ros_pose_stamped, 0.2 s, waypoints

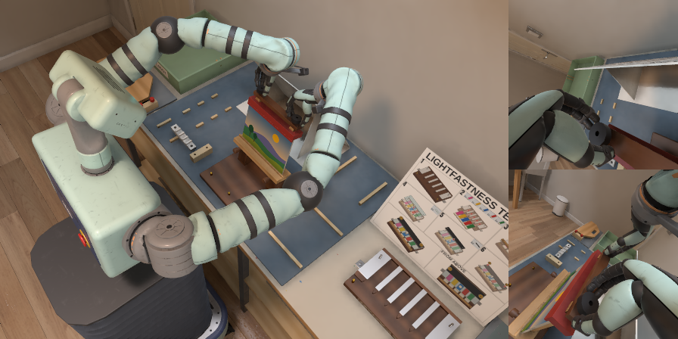R 551 -75 323, -22 -1 -98, 1 100 -1, 35, tips 12 15 105, 18 63 105, 3 63 105. L 551 75 324, -22 0 -98, -41 -91 10, 35, tips 13 -16 104, 18 -63 105, 3 -63 105. Base. Camera -46 -626 1192, 37 45 -81, 78 -62 1
right_pose: {position: {x: 0.5511, y: -0.0752, z: 0.3226}, orientation: {x: -0.003, y: -0.994, z: 0.004, w: 0.111}}
right_gripper: {position: 0.0351}
right_thumb: {thumb_x: 0.0125, thumb_y: 0.0153, thumb_z: 0.1049}
right_index: {index_x: 0.0179, index_y: 0.0632, index_z: 0.1053}
right_middle: {middle_x: 0.0034, middle_y: 0.0629, middle_z: 0.1051}
left_pose: {position: {x: 0.5515, y: 0.0751, z: 0.3242}, orientation: {x: 0.970, y: -0.215, z: -0.108, w: 0.025}}
left_gripper: {position: 0.0349}
left_thumb: {thumb_x: 0.0126, thumb_y: -0.0156, thumb_z: 0.1044}
left_index: {index_x: 0.0175, index_y: -0.0634, index_z: 0.1050}
left_middle: {middle_x: 0.0033, middle_y: -0.0628, middle_z: 0.1050}
base: {forward: 0.0000, left: 0.0000, turn_left: 0.000}

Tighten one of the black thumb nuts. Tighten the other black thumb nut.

right_pose: {position: {x: 0.5505, y: -0.0739, z: 0.3221}, orientation: {x: -0.003, y: -0.994, z: 0.004, w: 0.111}}
right_gripper: {position: 0.0350}
right_thumb: {thumb_x: 0.0123, thumb_y: 0.0154, thumb_z: 0.1049}
right_index: {index_x: 0.0178, index_y: 0.0636, index_z: 0.1053}
right_middle: {middle_x: 0.0034, middle_y: 0.0627, middle_z: 0.1050}
left_pose: {position: {x: 0.5514, y: 0.0756, z: 0.3229}, orientation: {x: 0.970, y: -0.215, z: -0.108, w: 0.025}}
left_gripper: {position: 0.0354}
left_thumb: {thumb_x: 0.0127, thumb_y: -0.0153, thumb_z: 0.1044}
left_index: {index_x: 0.0175, index_y: -0.0640, index_z: 0.1050}
left_middle: {middle_x: 0.0033, middle_y: -0.0624, middle_z: 0.1049}
base: {forward: 0.0000, left: 0.0001, turn_left: 0.000}
